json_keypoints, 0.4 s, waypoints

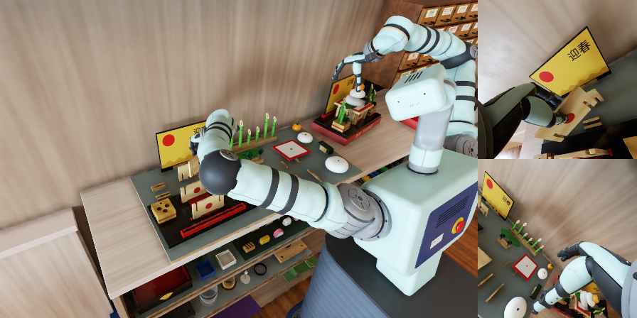R 430 -88 1209, 0 0 -100, 100 0 0, 81, tips 13 -10 103, 18 89 104, 3 90 105. L 594 366 962, 3 1 -100, -92 -39 -3, 2, tips 13 -33 105, 20 -48 106, 6 -47 106. Base. Camera -137 696 1584, 65 -44 -62, -53 -85 5
{"right": {"points": [430.1, -87.8, 1329.5, 379.7, -88.0, 1209.5, 480.3, -87.8, 1209.4], "thumb": [12.6, -10.4, 103.3], "index": [17.8, 89.0, 104.3], "middle": [3.4, 89.6, 105.3]}, "left": {"points": [590.4, 364.9, 1082.1, 584.1, 361.7, 961.8, 604.1, 370.2, 962.5], "thumb": [13.4, -33.4, 105.0], "index": [19.6, -48.2, 105.5], "middle": [6.0, -47.2, 105.7]}, "base": [0.0, 0.0, 0.000]}

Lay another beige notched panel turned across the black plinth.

{"right": {"points": [430.8, -87.7, 1329.3, 380.4, -88.0, 1209.3, 481.0, -87.8, 1209.2]}, "left": {"points": [549.2, 359.1, 1114.9, 545.6, 354.9, 994.6, 556.0, 372.0, 995.4], "thumb": [13.9, -43.2, 101.9], "index": [18.8, -43.8, 104.1], "middle": [5.4, -42.0, 103.5]}, "base": [0.1, 0.0, 0.000]}
